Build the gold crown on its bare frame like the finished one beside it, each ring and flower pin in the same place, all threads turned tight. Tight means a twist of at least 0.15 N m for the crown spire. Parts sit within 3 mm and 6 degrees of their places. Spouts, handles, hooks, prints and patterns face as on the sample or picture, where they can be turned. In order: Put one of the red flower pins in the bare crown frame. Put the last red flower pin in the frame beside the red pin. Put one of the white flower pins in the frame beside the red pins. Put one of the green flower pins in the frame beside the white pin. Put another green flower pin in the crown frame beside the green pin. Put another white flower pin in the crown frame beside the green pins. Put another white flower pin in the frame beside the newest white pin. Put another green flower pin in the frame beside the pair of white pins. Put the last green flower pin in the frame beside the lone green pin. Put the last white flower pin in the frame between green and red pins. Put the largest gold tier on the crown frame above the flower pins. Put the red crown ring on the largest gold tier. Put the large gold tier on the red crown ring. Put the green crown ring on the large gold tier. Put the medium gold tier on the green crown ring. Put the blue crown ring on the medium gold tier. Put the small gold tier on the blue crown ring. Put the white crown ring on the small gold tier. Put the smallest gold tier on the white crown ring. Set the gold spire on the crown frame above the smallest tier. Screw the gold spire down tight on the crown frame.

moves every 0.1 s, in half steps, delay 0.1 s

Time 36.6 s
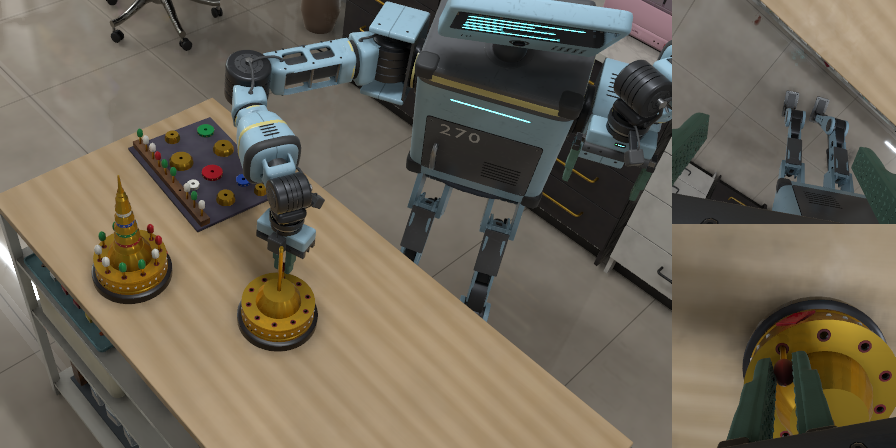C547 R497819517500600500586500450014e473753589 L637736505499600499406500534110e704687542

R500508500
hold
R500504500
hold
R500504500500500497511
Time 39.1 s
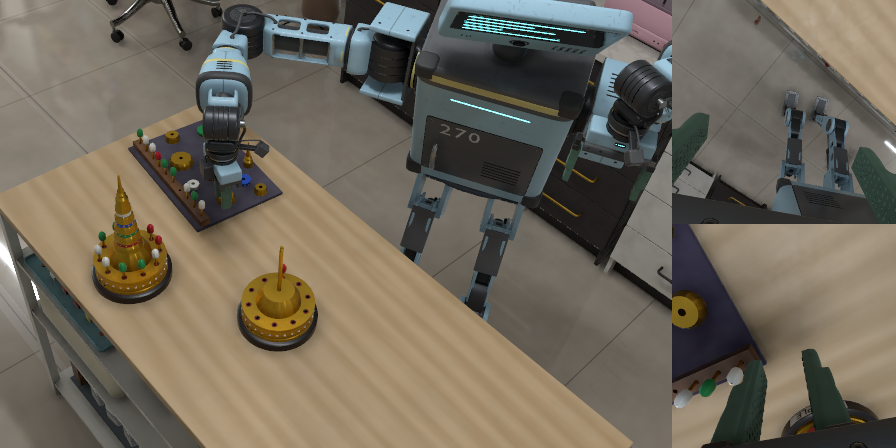C547 R460812560500600500538500408028e467753634 L637736505499600499406500534110e704687542

R430508582500536500500
R430508582500536500500
R430508582500536500500e518508550
R431508580500534500500e516512543 Le500504500
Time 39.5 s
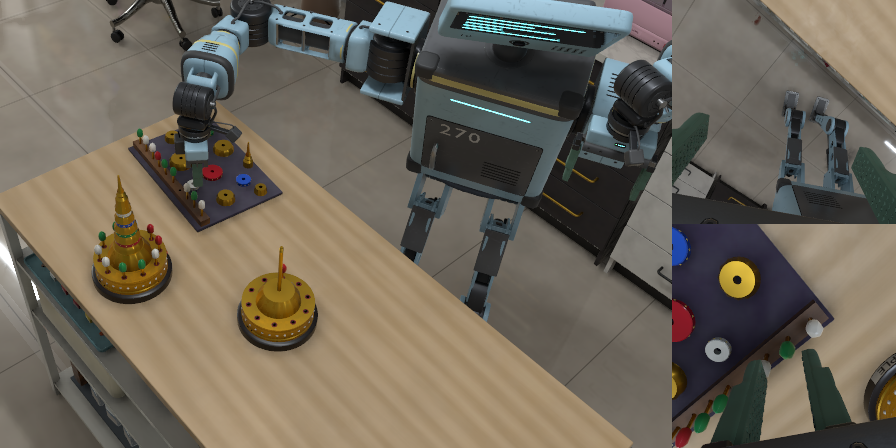C547 R444814578500600499511499401028e471754648 L637736505499600499406500534110e704687542

R430508582502534501500
R430506582502536501500
R431510583500536500500
R433508577500534500500
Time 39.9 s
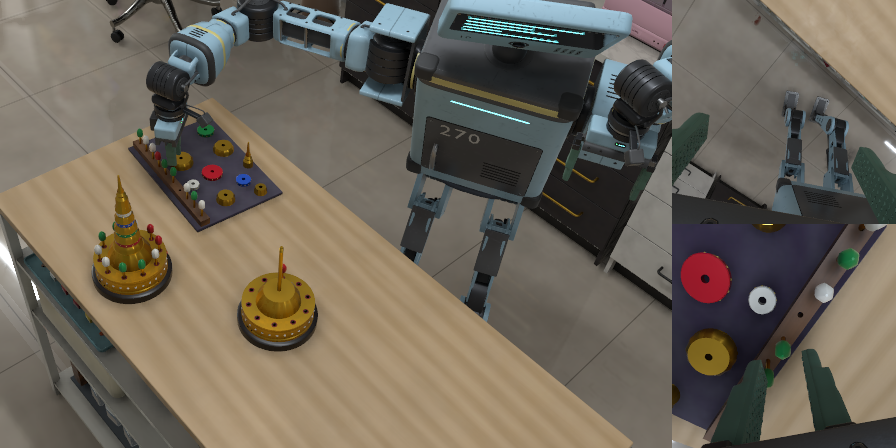C547 R429815596500600500484500401028e474756656 L637736505499600499406500534110e704688542

R448506561502526501500
R466504539502516501500
R484502518500508500500e499506502
Re500508503
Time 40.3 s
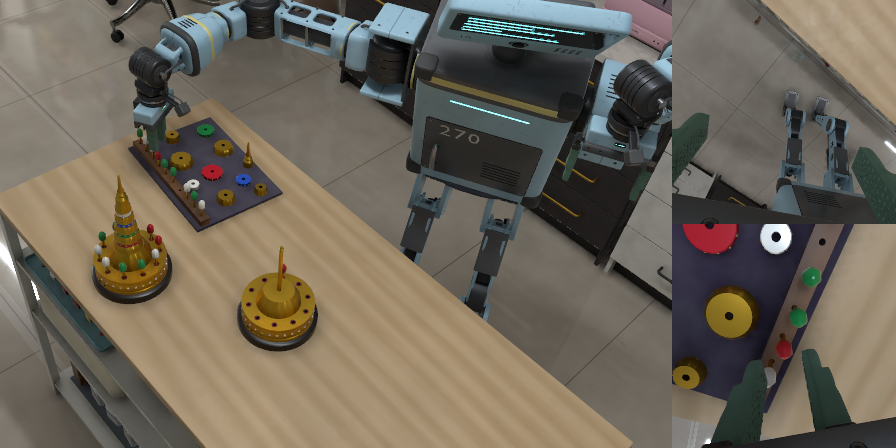C547 R419817607500600500468500405028e475755659 L637736505499600499406500534110e704688542

hold
hold
R500514500
R500526497
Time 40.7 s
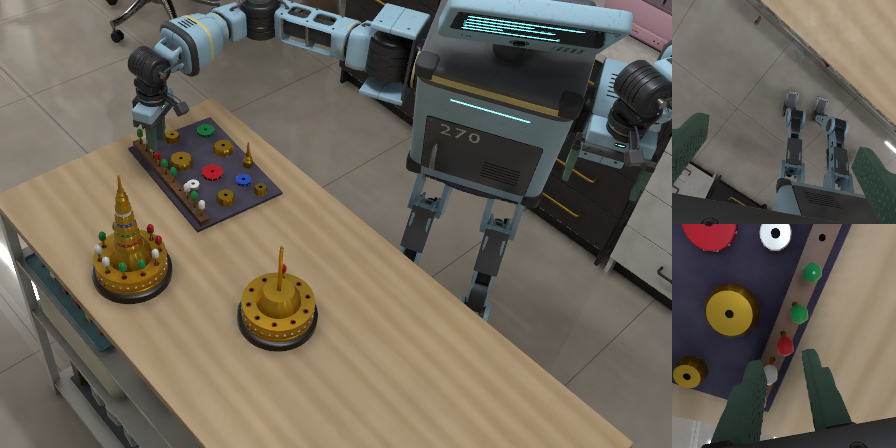C547 R419817607500600500467500406028e475756659 L637736505499600499406500534110e704687542

R500538497
R500544500
R502538501
R500524500
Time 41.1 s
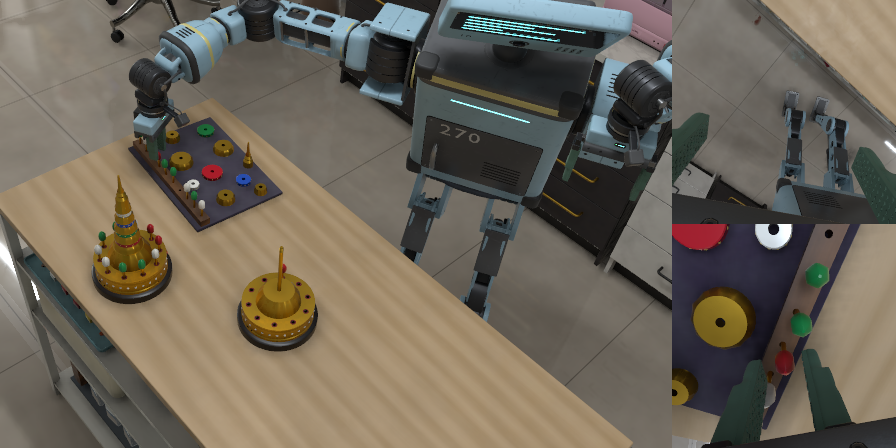C547 R419825607500600500467500406028e475756658 L637736505499600499406500534110e704687542

R500510500
hold
R500500500
R500500500502500501471
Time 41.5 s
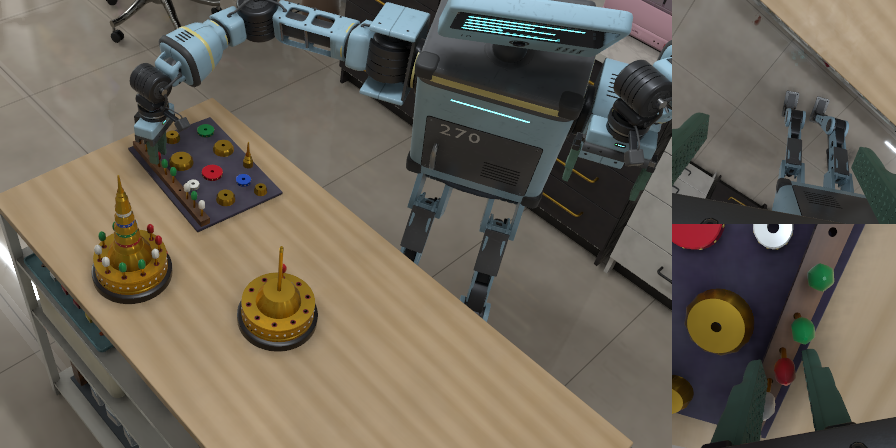C547 R419827607500600500467500406028e475756657 L637736505499600499406500534110e704687542

hold
hold
hold
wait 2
R500482500
